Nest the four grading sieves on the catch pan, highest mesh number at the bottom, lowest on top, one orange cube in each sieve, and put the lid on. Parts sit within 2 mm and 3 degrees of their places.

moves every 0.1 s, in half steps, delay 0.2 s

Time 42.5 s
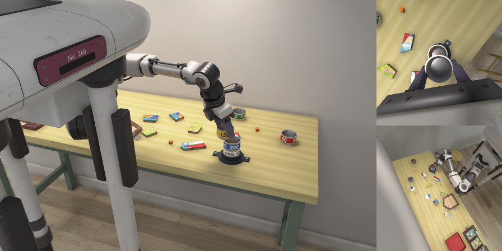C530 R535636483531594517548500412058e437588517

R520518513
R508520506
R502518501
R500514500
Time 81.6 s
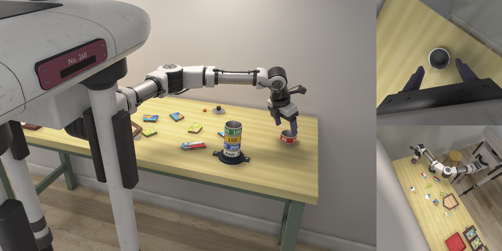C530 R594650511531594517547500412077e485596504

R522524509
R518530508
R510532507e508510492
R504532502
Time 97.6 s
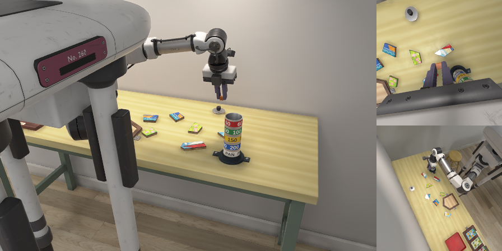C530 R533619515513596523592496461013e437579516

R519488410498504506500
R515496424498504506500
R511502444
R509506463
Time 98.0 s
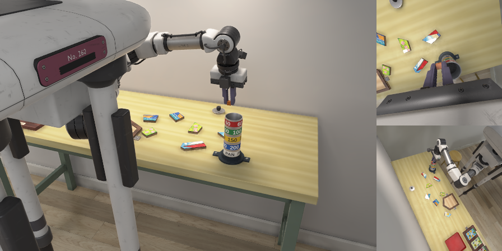C530 R538614492509598520591500458013e451573514

R505504483
hold
R500500500
hold
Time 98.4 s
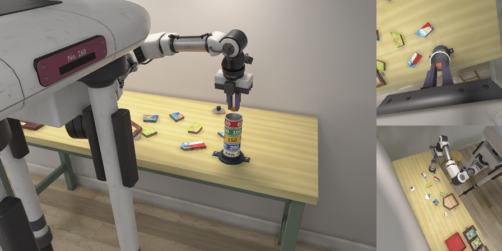C530 R539615486508598519590501457013e454573514

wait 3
R501518503
R503534503
R503544503e498518504
R502542501e498518504
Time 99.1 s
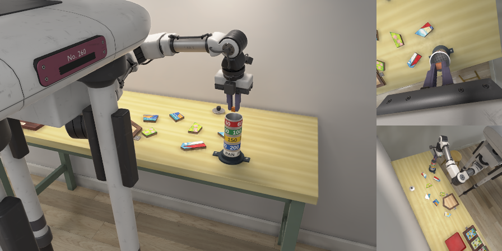C530 R540616486508598519590501457013e454574514

R498536499e497514503
R498530499
R500524500
R502516501
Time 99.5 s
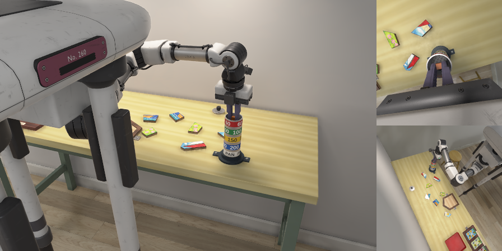C530 R540625486508598519590501457013e454578515

R500508500
hold
hold
hold
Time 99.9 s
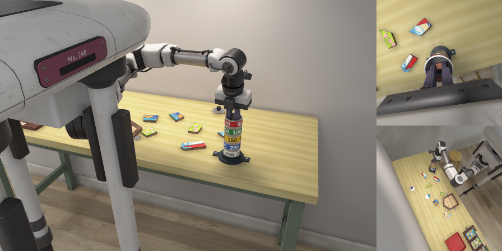C530 R540629486508598519590501457013e454580515

R500502500498500499510
R500502500498500499505
hold
hold
hold
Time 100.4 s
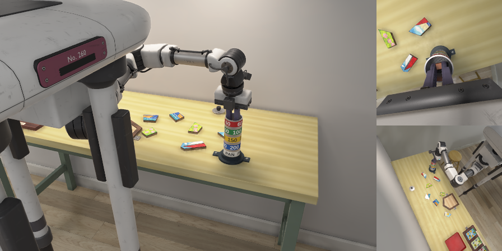C530 R540629486509598518590500457013e454580515

hold
hold
hold
R500490500
R500474500
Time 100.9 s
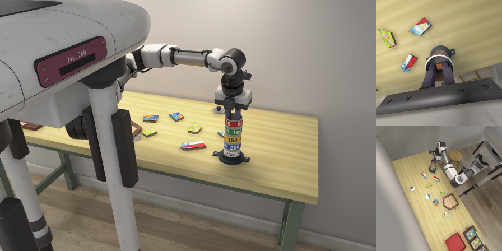C530 R540629486509598518590500457018e454580515

R501454503
R502438505
R501444513502500501500e498468495
R499462522e493476497
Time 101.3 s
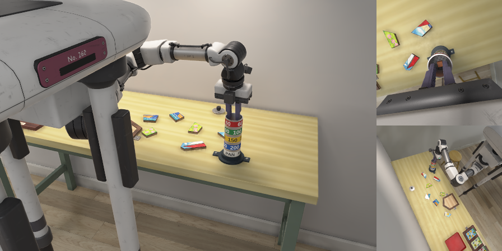C530 R540622486509598518590500457018e454578515

R499480522e492488499
hold
hold
R500500500
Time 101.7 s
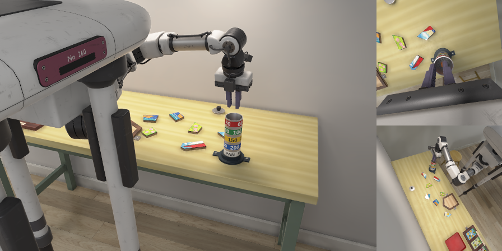C530 R540615490508598519590500457018e453573514

hold
R498502510500500500520
R498508525501500498500
R497514547502502496500
R496518566502504494500
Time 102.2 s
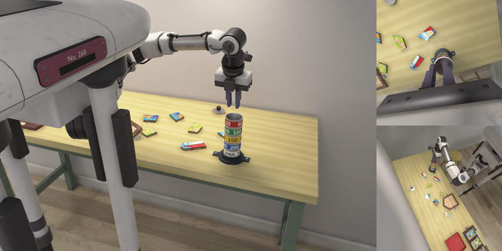C530 R540615491508598519590500457018e452573514

R494524580504504495500e455520509
R493526593505504493500e456520507
R493528602505506493500e458524506
R493530603507506494500e461528505
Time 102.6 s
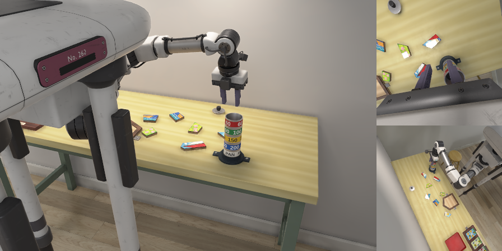C530 R538619507512597521589498454038e443578516

R493528603507504494500e468528504
R491528603506504496500e475522502
R492528601506504496500e482516501
R493528603507504499500
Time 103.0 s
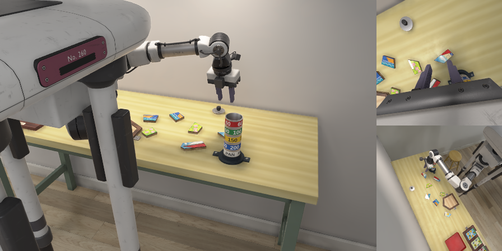C530 R537626529517596524587497451038e436584517

R493530603507504499500
R492534601507504499500
R491544596506504501500
R493552588e513524501
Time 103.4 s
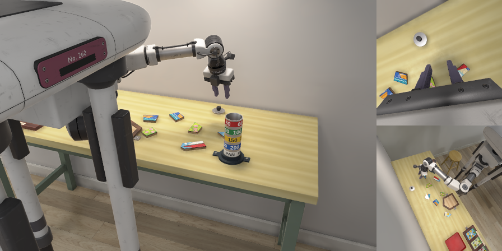C530 R534633551519594527585498448038e435589517

R494558576504502500500e512522503
R496558559
R498552540
R500540526
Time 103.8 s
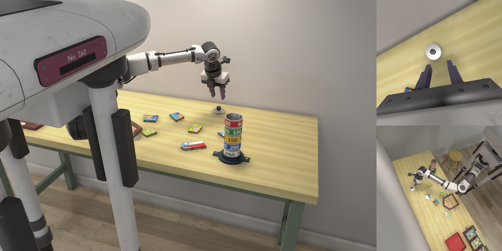C530 R532644569519594529584500446038e438594518

R501526513
hold
hold
hold
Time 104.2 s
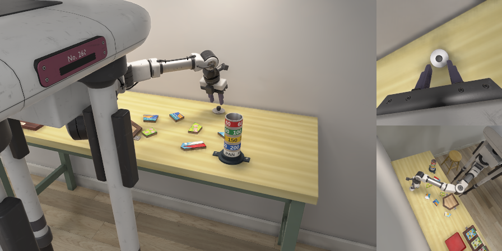C530 R532652574519594530584500446038e439598517

hold
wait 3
R507510509
R512520518
R512530518
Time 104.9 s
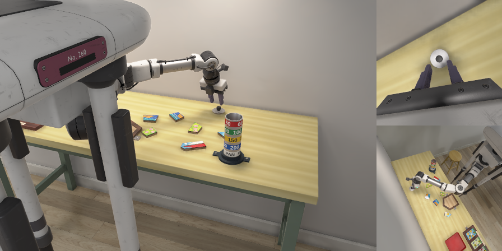C530 R532652574519594530584500446038e439598517

R507534514
R503532508
R501526503
R502516501
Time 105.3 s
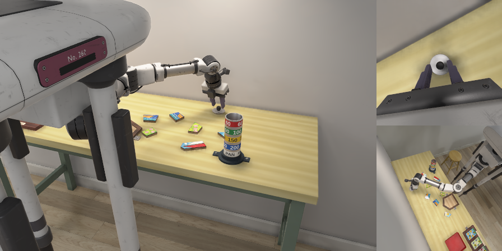C530 R534658578519594530584500446038e443601517

R500506500
hold
hold
R500500500500500500471
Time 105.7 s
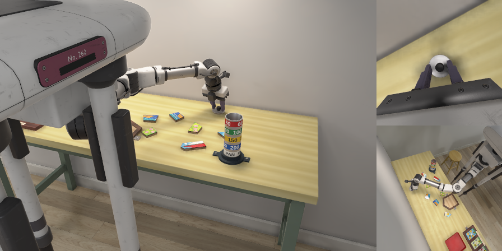C530 R534661578519594530584500446038e444603517

hold
hold
hold
hold
hold
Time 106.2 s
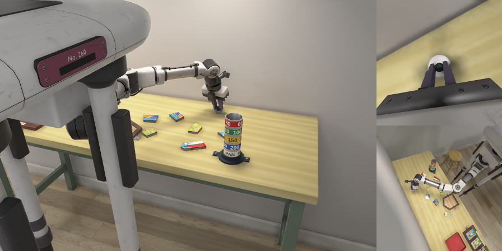C530 R534661578519594530584500446019e444603517

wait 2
R500482500
R500460500
R499436497e498464504
R500422489500502500500e492454503
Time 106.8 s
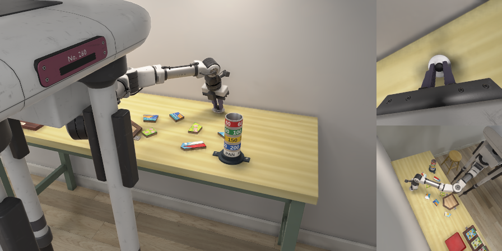C530 R534659578519594530584500446019e444602517

R500416470500504500500e485452504
R499418445499506502500
R498428423499508502500
R498446408497510501500
